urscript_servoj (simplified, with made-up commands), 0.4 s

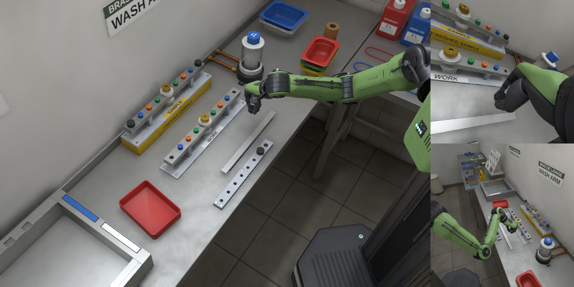R joints 8 35 110 -105 70, 451 -419 104, 0 0 -100, 32 -95 0, 11, tips 15 28 124, 16 64 125, 6 43 63, -10 42 56. Torso joints 776. Base. Camera 736 567 1183, -10 -61 -79, -99 14 1
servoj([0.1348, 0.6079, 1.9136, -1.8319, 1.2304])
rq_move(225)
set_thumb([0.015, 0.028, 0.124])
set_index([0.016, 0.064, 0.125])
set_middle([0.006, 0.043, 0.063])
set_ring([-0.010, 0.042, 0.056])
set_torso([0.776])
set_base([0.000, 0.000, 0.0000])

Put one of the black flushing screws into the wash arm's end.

servoj([0.3186, 0.6628, 1.6474, -1.8740, 1.3391])
rq_move(255)
set_thumb([0.016, 0.042, 0.120])
set_index([0.018, 0.050, 0.121])
set_middle([0.006, 0.045, 0.062])
set_base([0.000, 0.000, -0.0002])
